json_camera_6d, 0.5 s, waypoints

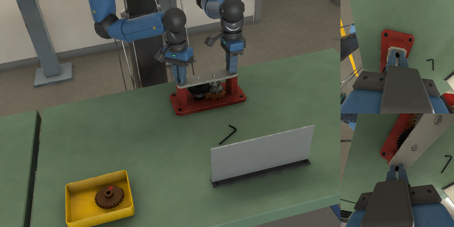R 36 -124 1252, 10 78 62, 86 25 -45, 12. L 222 -165 1273, 10 78 62, 24 59 -77, 12. Base. Camera 807, -10 -77 -63
{"right": {"position": [0.036, -0.124, 1.252], "rotation": [0.504, -0.581, 0.640, 0.858, 0.248, -0.450], "gripper": 0.012}, "left": {"position": [0.222, -0.165, 1.273], "rotation": [0.967, -0.222, 0.126, 0.236, 0.591, -0.771], "gripper": 0.012}, "base": [0.000, 0.000, 0.000]}

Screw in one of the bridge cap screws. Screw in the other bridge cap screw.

{"right": {"position": [0.036, -0.124, 1.252], "rotation": [0.995, -0.079, -0.059, 0.004, 0.626, -0.780], "gripper": 0.007}, "left": {"position": [0.223, -0.164, 1.273], "rotation": [0.694, 0.395, -0.602, -0.713, 0.492, -0.499], "gripper": 0.006}, "base": [0.000, 0.000, 0.000]}
